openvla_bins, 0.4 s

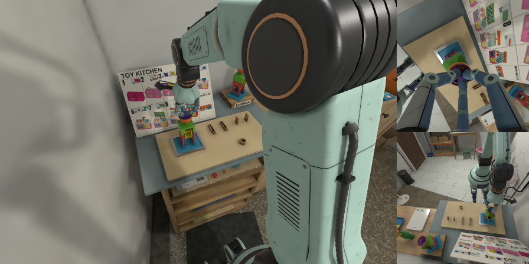R -53 -78 669, -11 52 85, 58 -66 48, 7, tips 0 -13 146, 8 4 144, -12 7 146. Camera 634, 0 -69 -72

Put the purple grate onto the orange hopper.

128 129 129 128 128 128 19 128 121 130 131 130 129 122 135 131
